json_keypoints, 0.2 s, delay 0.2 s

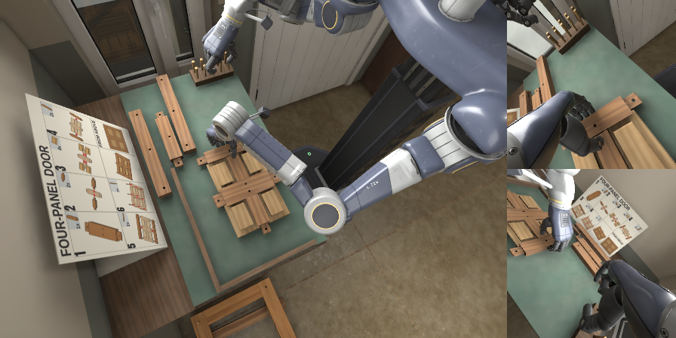R 388 -323 163, 0 0 -100, 94 34 0, 29, tips 16 16 107, 16 77 108, 6 44 74, -10 40 66, -21 39 59. L 453 -108 51, 0 31 -95, -1 95 31, 47, tips 15 -16 124, 21 -78 126, 4 -78 126, -13 -78 122, -28 -80 109. Base. Camera 609 259 825, -23 -32 -92, -90 42 8
{"right": {"points": [388.8, -322.9, 282.5, 365.3, -331.0, 162.6, 411.6, -314.2, 162.5], "thumb": [16.3, 16.2, 106.8], "index": [16.2, 77.4, 108.0], "middle": [6.3, 43.6, 74.3], "ring": [-9.9, 40.1, 65.8], "little": [-21.4, 38.9, 59.2]}, "left": {"points": [453.9, -144.7, 165.1, 453.0, -75.9, 61.3, 453.8, -139.3, 40.7], "thumb": [15.1, -16.2, 124.5], "index": [21.2, -77.8, 125.6], "middle": [3.7, -78.1, 125.5], "ring": [-12.8, -78.3, 122.0], "little": [-27.7, -79.6, 109.2]}, "base": [0.0, 0.0, 0.000]}

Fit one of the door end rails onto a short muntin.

{"right": {"points": [388.8, -323.0, 282.5, 365.2, -331.2, 162.6, 411.6, -314.3, 162.5], "thumb": [16.4, 16.2, 106.8], "index": [16.2, 77.3, 108.1], "middle": [6.3, 43.7, 73.8], "ring": [-9.9, 40.0, 65.5], "little": [-21.1, 38.9, 59.0]}, "left": {"points": [453.8, -132.9, 184.9, 453.1, -73.6, 75.5, 453.9, -137.6, 60.6], "thumb": [15.3, -15.7, 124.5], "index": [21.1, -77.5, 125.6], "middle": [3.7, -77.1, 125.5], "ring": [-12.8, -79.0, 121.9], "little": [-27.7, -79.3, 109.1]}}
